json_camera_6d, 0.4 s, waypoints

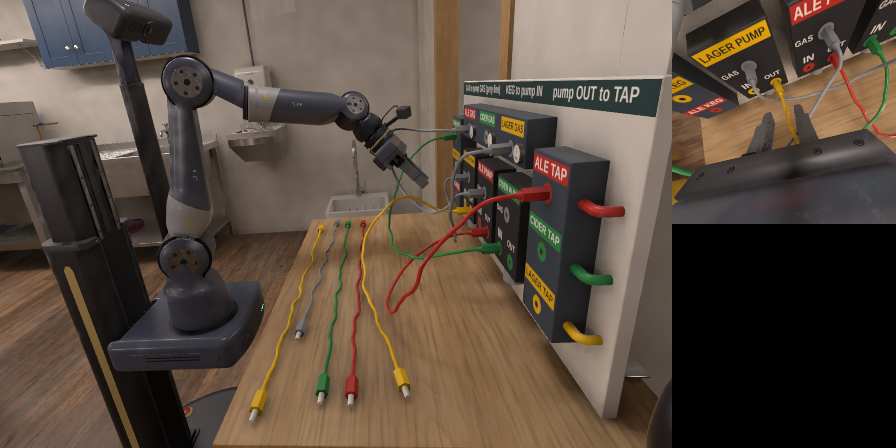R 197 -101 860, 73 67 10, -21 36 -91, 31. Base. Camera 404, -10 -94 -34
{"arm": {"position": [0.197, -0.101, 0.860], "rotation": [0.645, -0.647, -0.406, -0.210, 0.360, -0.909], "gripper": 0.031}, "base": [0.000, 0.000, 0.000]}

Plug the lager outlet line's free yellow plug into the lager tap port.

{"arm": {"position": [0.121, -0.149, 0.826], "rotation": [0.608, -0.614, -0.503, -0.353, 0.359, -0.864], "gripper": 0.031}, "base": [0.000, 0.000, 0.000]}
